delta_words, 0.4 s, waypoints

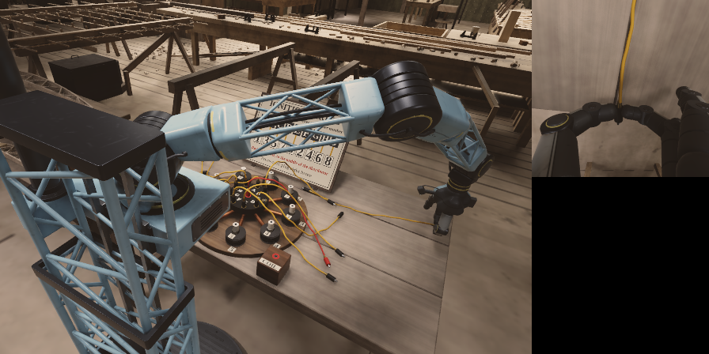R 627 703 783, 5 100 8, 39 -9 92, 5, tips 0 -17 157, 30 100 175, 0 11 159, -30 103 173. Base. Camera 1621, 3 56 83, 100 -6 0

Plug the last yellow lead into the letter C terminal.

R right 21 up 84 away 43 tipnear 1 tipleft 1 close 5t500515491i500497500m500475484r500498501 B500500500
